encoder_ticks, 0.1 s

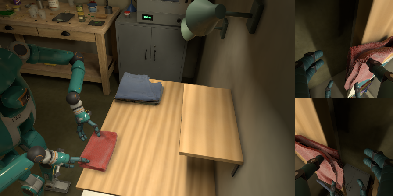R joints 24 36 -37 117 30 -65 -133, 432 -83 797, 49 42 -77, -84 0 -54, 90, tips 0 -54 145, 12 53 147, -12 53 147. L joints 50 55 -72 120 27 -51 -98, 425 90 797, 49 -39 -78, 85 0 53, 93, tips 0 56 145, 12 -54 147, -12 -54 146. Torso joints 486. Base. Camera 865 -614 1783, -13 74 -66, 98 20 3
2319,2452,1629,3381,2391,1305,534,90,0,-54,145,12,53,147,-12,53,147,2614,2670,1234,3412,2359,1468,931,93,0,56,145,12,-54,147,-12,-54,146,486,0,0,2048

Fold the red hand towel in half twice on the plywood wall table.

2317,2452,1629,3384,2392,1301,535,86,0,-50,146,12,53,147,-12,53,147,2613,2672,1234,3417,2360,1465,932,89,0,52,145,12,-54,146,-12,-54,146,486,0,0,2048
